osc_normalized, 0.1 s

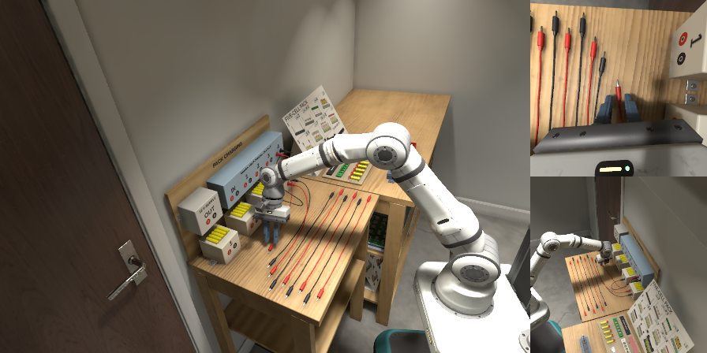R 640 -103 34, 8 33 -94, 97 -23 1, 21. Base. Camera 454 681 821, 18 -81 -55, -98 -14 -12

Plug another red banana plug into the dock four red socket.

[0.003, 0.013, -0.032, 0.000, 0.000, 0.000, 0.61, 0.000, 0.000, 0.000]
